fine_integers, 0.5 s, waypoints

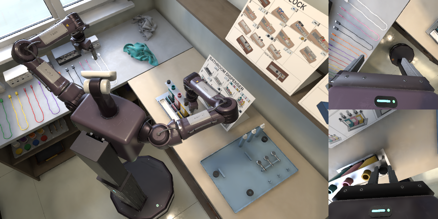R 445 -219 937, 0 0 -100, -78 -62 0, 25. L 399 443 1179, 0 0 -100, 0 -100 0, 110. Base. Camera -271 -475 2190, 44 28 -86, 44 -89 -6
44455,-21857,93687,-28264,13685,-53,2483,39871,44333,117949,31398,12,-37,11000,0,0,0

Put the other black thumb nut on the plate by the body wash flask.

44413,-21903,93216,-28265,13685,-52,43,39855,44345,117949,31410,13,-34,11000,1,-7,2
